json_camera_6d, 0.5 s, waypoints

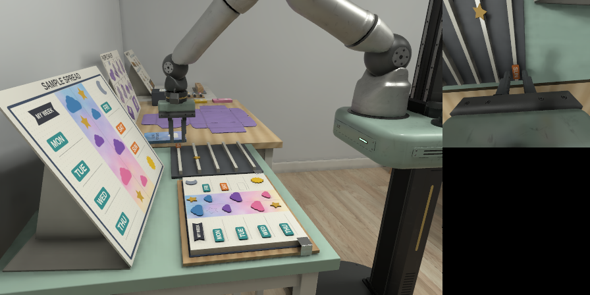R -139 -29 1019, -1 94 33, -99 4 -15, 25. Base. Camera 356, 1 -94 -33
{"arm": {"position": [-0.139, -0.029, 1.019], "rotation": [0.159, 0.325, -0.932, -0.987, 0.040, -0.154], "gripper": 0.025}, "base": [0.000, 0.000, 0.000]}

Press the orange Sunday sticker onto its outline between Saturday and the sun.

{"arm": {"position": [-0.139, -0.017, 1.023], "rotation": [0.160, 0.326, -0.932, -0.987, 0.040, -0.155], "gripper": 0.025}, "base": [0.000, 0.000, 0.000]}
